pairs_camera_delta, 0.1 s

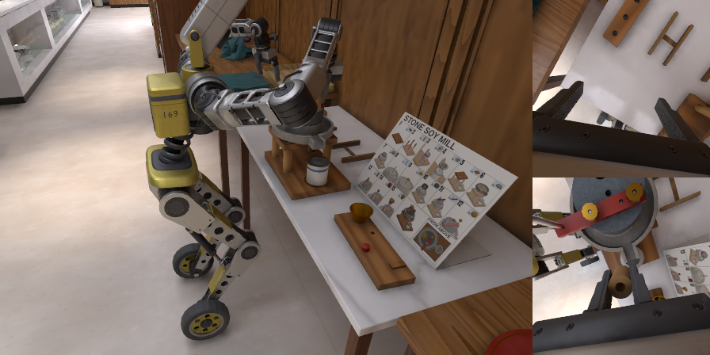R 154 -242 1062, -5 68 73, 99 -8 14, 25. L 12 -449 1526, 19 73 66, 62 43 -66, 110. Base. Camera 697, 1 -84 -54

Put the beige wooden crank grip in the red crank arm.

R: position x=-32 y=-33 z=+10 rotation rx=+0.1 ry=-14.3 rz=-9.2 grip=-25 | L: position x=+0 y=+0 z=+0 | base forward=+0 left=+0 turn_left=+0.0
